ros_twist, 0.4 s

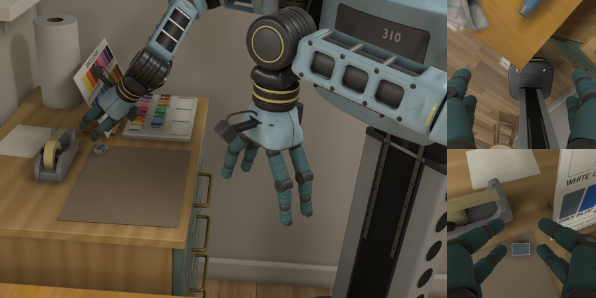R 434 -487 866, 32 -54 -77, -86 -51 0, 37, tips 19 -27 131, 19 27 131, -19 27 131, -19 -27 131. L 431 92 1027, 0 0 -100, 0 -100 0, 112, tips 19 66 131, 19 -66 131, -19 -66 131, -19 66 131. Base. Camera 872 551 1446, -54 -68 -49, -80 59 6

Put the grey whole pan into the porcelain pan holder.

right_twist: {linear: {x: 0.000, y: -0.001, z: -0.004}, angular: {x: 0.00, y: 0.00, z: 0.00}}
right_gripper: {position: 0.037}
right_thumb: {thumb_x: 0.000, thumb_y: 0.000, thumb_z: 0.000}
right_index: {index_x: 0.000, index_y: 0.000, index_z: 0.000}
right_middle: {middle_x: 0.000, middle_y: 0.000, middle_z: 0.000}
right_ring: {ring_x: 0.000, ring_y: 0.000, ring_z: 0.000}
left_twist: {linear: {x: 0.000, y: 0.000, z: 0.000}, angular: {x: 0.00, y: 0.00, z: 0.00}}
left_gripper: {position: 0.112}
left_thumb: {thumb_x: 0.000, thumb_y: 0.000, thumb_z: 0.000}
left_index: {index_x: 0.000, index_y: 0.000, index_z: 0.000}
left_middle: {middle_x: 0.000, middle_y: 0.000, middle_z: 0.000}
left_ring: {ring_x: 0.000, ring_y: 0.000, ring_z: 0.000}
cmd_vel: {linear: {x: 0.000, y: 0.000}, angular: {z: 0.000}}
